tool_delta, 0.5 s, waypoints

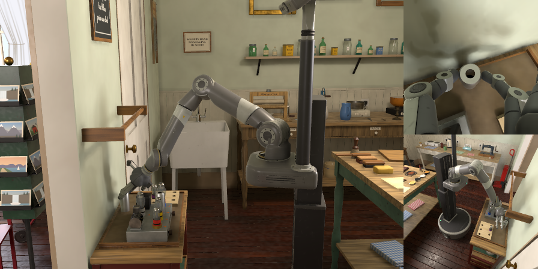R -389 677 1832, -65 72 25, 36 0 93, 43, tips 0 -36 176, 30 124 158, 0 31 178, -30 123 158. Base. Camera 1540, 0 20 98, 100 1 0

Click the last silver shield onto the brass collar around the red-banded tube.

R535500464500500500485t500509498i500485511m500488496r500485511
